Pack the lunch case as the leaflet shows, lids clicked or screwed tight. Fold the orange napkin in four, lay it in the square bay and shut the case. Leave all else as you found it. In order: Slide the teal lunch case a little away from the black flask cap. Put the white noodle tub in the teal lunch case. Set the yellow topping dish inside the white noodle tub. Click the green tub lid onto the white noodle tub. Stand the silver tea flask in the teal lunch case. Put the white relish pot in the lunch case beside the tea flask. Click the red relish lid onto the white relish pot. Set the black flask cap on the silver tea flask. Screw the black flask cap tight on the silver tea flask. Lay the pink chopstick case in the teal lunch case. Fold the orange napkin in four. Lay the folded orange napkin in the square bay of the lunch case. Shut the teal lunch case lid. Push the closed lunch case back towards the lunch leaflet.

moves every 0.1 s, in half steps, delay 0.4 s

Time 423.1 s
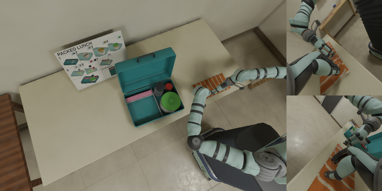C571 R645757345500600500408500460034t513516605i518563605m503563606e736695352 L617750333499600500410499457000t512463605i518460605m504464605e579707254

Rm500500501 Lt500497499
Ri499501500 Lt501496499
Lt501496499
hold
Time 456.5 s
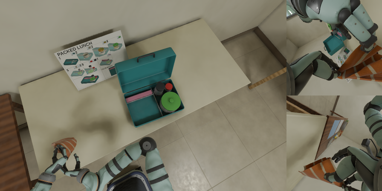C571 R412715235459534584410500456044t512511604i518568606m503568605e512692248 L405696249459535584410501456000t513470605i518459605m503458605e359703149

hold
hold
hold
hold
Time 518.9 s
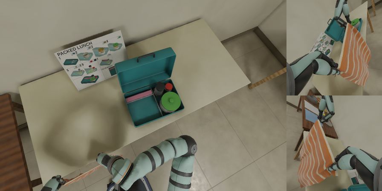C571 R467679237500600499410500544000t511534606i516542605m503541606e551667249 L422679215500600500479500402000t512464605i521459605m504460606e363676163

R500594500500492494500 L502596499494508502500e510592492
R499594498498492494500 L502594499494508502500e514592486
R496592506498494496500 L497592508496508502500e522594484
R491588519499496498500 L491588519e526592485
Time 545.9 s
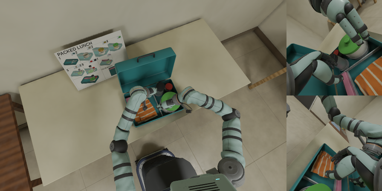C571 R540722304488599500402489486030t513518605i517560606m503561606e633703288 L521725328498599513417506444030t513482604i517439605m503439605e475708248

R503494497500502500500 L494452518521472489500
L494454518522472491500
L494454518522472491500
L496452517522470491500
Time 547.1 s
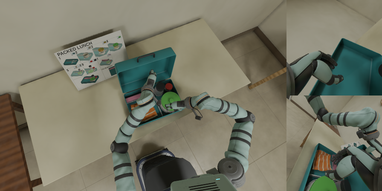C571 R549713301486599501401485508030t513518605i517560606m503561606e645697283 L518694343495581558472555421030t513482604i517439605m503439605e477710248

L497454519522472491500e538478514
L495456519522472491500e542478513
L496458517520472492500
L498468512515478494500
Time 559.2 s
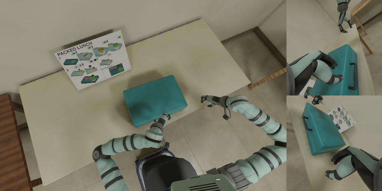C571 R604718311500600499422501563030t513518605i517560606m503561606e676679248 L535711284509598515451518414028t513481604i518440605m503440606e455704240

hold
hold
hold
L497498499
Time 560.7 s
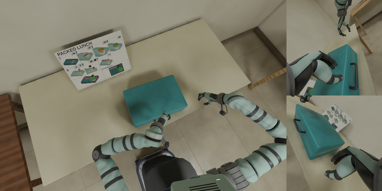C571 R601722317488599491429498570030t513518605i517560606m503561606e674676252 L535710284509599515451517415028t513481604i518440605m503440606e455704240

R478528535486518523500
R478526535484518524500
R478526535484518524500
R478528535486516523500
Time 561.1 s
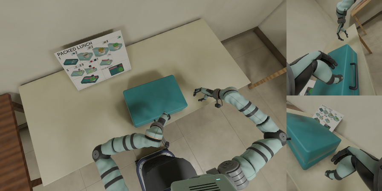C571 R595730326466592481441495581030t513518605i517560606m503561606e671690259 L535710284509599515451517415028t513481604i518440605m503440606e455704240

R480528534486518523500
R477528533486518523500
R474532526487516521500
R468536518489514515500
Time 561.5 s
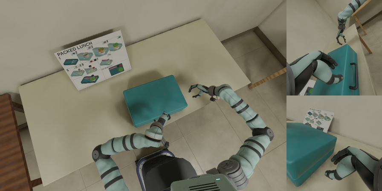C571 R591735334449583475451496587030t513518605i517560606m503561606e667699263 L535710284509599515451517415028t513481604i518440605m503440606e455704240

R466536506493508509500
R465536493498504505500
R467534488
R472528486
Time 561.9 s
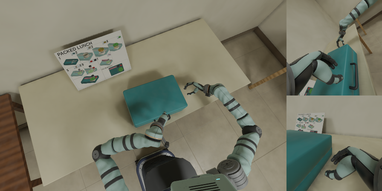C571 R585742341434570474463499593030t513518605i517560606m503561606e660710266 L535710284509599515451517415028t513481604i518440605m503440606e455704240

R483514490
hold
hold
hold
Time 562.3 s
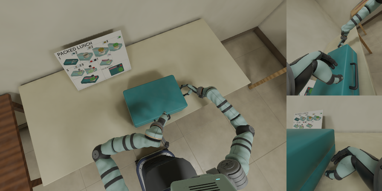C571 R577751340430567474465500594030t513518605i517560606m503561606e656716267 L535710284509599515451517415028t513481604i518440605m503440606e455704240

hold
R489498494
R481498491
R479496491500498500500
R476496488i501501500
R465498484
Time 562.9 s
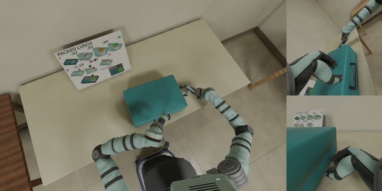C571 R576752339430567474465500594030t513518605i517560606m503561606e655718267 L535710284509599515451517415028t513481604i518440605m503440606e455704240

R457498481
R455498480i502502500
R455498480
R454496478
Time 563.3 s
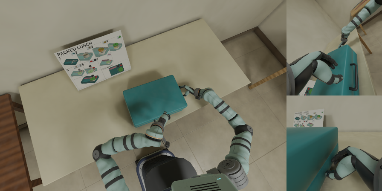C571 R573752339430567474466500594030t513518605i516559605m503561606e654718268 L535710284508599515451517415028t513481604i518440605m503440606e455704240

R454496478i503501501
R454496478i503501501
R454496478
R455496480
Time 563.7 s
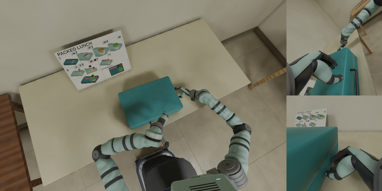C571 R564752335430567474465500594030t513518605i516561605m503561606e652718270 L535710284509599515451517415028t513481604i518440605m503440606e455704240

R457496481
R464496482i502500501
R472496486
R481496491i502499500
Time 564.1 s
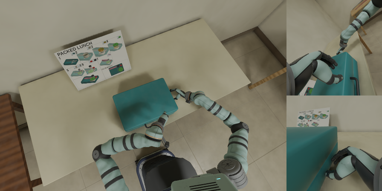C571 R557753332431567474465500594031t513518605i517562605m503561606e650719272 L535710284509599515451517415028t513481604i518440605m503440606e455704240

R488496492
hold
hold
R513484501
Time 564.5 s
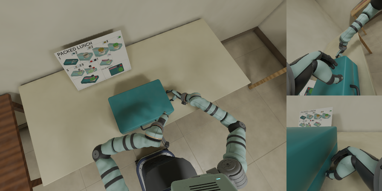C571 R551753330430567474465500594031t513518605i518561606m503561606e647720273 L535710284509599515451517415028t513481604i518440605m503440606e455704240

R536470509i502499500
R545460514i499500500
R543450515 L501498497
R538434512
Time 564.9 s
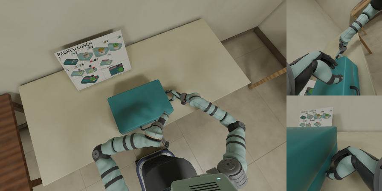C571 R550752330430567474465500594031t513518605i518561605m503561606e647720273 L535710284509599515451517415028t513481604i518440605m503440606e455704240

R532418510i499500500
R527414508
R526416506
R519432505
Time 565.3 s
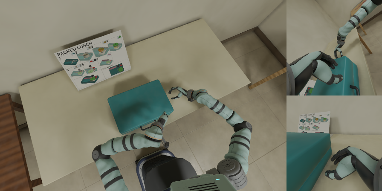C571 R561741334430567474465500594030t513518605i518561605m503561606e653712272 L535710284509599515451517415028t513481604i518440605m503440606e455704240

R514454503
R508472503
R503484501
R501492497
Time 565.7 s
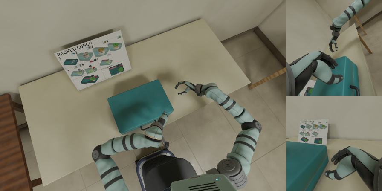C571 R566725336431567474465500594030t513518605i518561605m503561606e657703273 L535710284509599515451517415028t513481604i518440605m503440606e455704240

R500494496
hold
hold
hold
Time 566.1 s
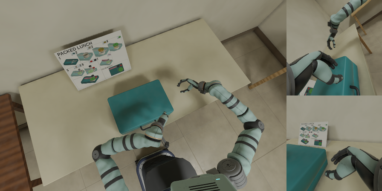C571 R568720337431567474465500594030t513518605i518561605m503561606e658700273 L535710284509599515451517415028t513481604i518440605m503440606e455704240

hold
hold
R497496497
hold
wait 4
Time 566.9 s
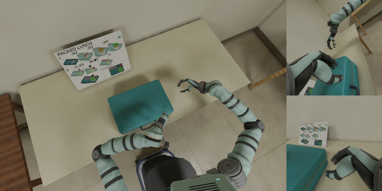C571 R568720337431567474465500594030t513518605i518561605m503561606e658700273 L535710284509599515451517415028t513481604i518440605m503440606e455704240

hold
hold
hold
hold
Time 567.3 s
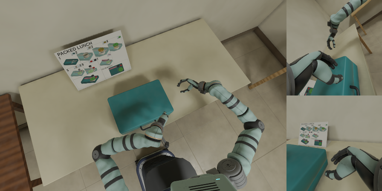C571 R568720337431567474465500594030t513518605i518561605m503561606e658700273 L535710284509599515451517415028t513481604i518440605m503440606e455704240

hold
hold
hold
hold
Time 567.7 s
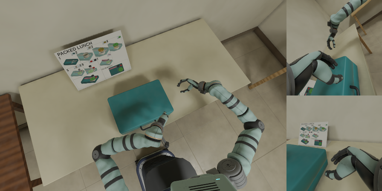C571 R568720337431567474465500594030t513518605i518561605m503561606e658700273 L535710284509599515451517415028t513481604i518440605m503440606e455704240

done
